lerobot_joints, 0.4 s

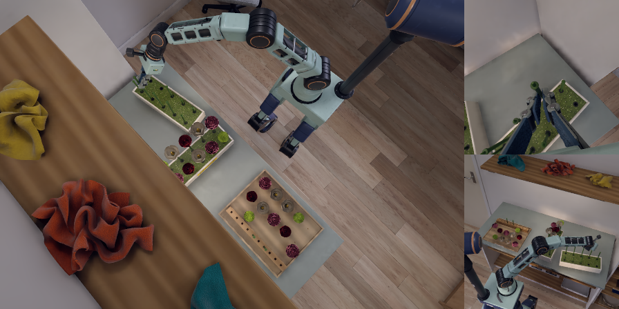R joints 51 40 -4 70 29 43 -46, 531 -548 237, 52 -23 -82, -41 -91 0, 7. Torso joints 303. Base. Camera 647 80 1260, -13 -12 -98, -66 75 0
{"j1.pos": 51.2, "j2.pos": 40.0, "j3.pos": -4.3, "j4.pos": 69.8, "j5.pos": 29.2, "j6.pos": 42.7, "j7.pos": -46.3, "grip.pos": 5, "t1.pos": 303.0, "forward.pos": 0.0, "left.pos": 0.0, "turn_left.pos": 0.0}

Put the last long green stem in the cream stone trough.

{"j1.pos": 51.4, "j2.pos": 40.1, "j3.pos": -4.0, "j4.pos": 70.6, "j5.pos": 29.5, "j6.pos": 41.7, "j7.pos": -46.8, "grip.pos": 0, "t1.pos": 303.0, "forward.pos": 0.0, "left.pos": 0.0, "turn_left.pos": 0.0}
